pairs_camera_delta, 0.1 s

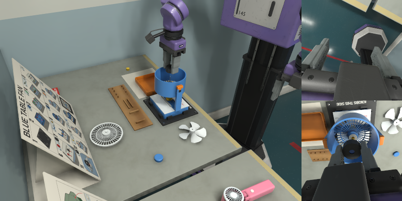R 76 -126 937, -1 79 62, 54 52 -66, 39. L 424 9 743, 0 79 61, -64 -47 61, 94. Base. Camera 668, 0 -79 -61

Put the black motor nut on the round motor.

R: position x=+1 y=+14 z=+5 rotation rx=-0.5 ry=-3.2 rz=-2.4 grip=-10 | base forward=+0 left=+0 turn_left=+0.0
